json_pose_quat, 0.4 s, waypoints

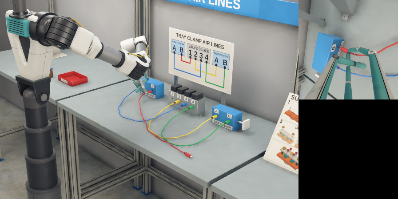R 686 -55 49, 35 -12 -93, -89 27 -37, 35, tips 0 53 154, 8 3 197, -9 5 198. Base. Camera -1097 -1633 980, 70 61 -38, 66 -75 0
{"arm": {"position": [0.686, -0.055, 0.049], "rotation": [0.108, -0.584, 0.790, -0.153], "gripper": 0.035, "thumb": [0.000, 0.053, 0.154], "index": [0.008, 0.003, 0.197], "middle": [-0.009, 0.005, 0.198]}, "base": [0.000, 0.000, 0.000]}

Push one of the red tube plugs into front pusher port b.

{"arm": {"position": [0.702, -0.056, 0.052], "gripper": 0.022, "index": [-0.003, 0.002, 0.193], "middle": [0.002, 0.003, 0.194]}}
